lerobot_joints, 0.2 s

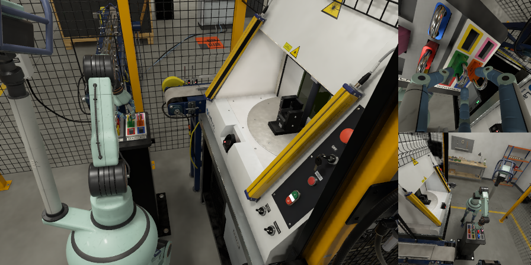R joints -25 26 92 -23 57 104, 487 159 86, 9 -24 -97, 39 -88 26, 46, tips 0 -31 147, 27 15 147, -27 15 147. Torso joints 235. Base. Camera -564 -414 929, 75 14 -64, 20 -98 2
{"j1.pos": -25.0, "j2.pos": 25.6, "j3.pos": 91.6, "j4.pos": -22.7, "j5.pos": 57.3, "j6.pos": 104.0, "grip.pos": 33, "thumb_x.pos": 0.0, "thumb_y.pos": -31.4, "thumb_z.pos": 146.9, "index_x.pos": 26.9, "index_y.pos": 15.2, "index_z.pos": 146.7, "middle_x.pos": -27.0, "middle_y.pos": 15.5, "middle_z.pos": 146.9, "t1.pos": 234.8, "forward.pos": 0.0, "left.pos": 0.0, "turn_left.pos": 0.0}

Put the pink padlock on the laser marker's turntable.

{"j1.pos": -25.2, "j2.pos": 25.1, "j3.pos": 91.2, "j4.pos": -22.5, "j5.pos": 58.1, "j6.pos": 103.9, "grip.pos": 33, "thumb_x.pos": 0.0, "thumb_y.pos": -31.1, "thumb_z.pos": 146.8, "index_x.pos": 27.7, "index_y.pos": 15.4, "index_z.pos": 147.0, "middle_x.pos": -27.6, "middle_y.pos": 15.7, "middle_z.pos": 146.9, "t1.pos": 234.8, "forward.pos": 0.1, "left.pos": -0.2, "turn_left.pos": 0.0}
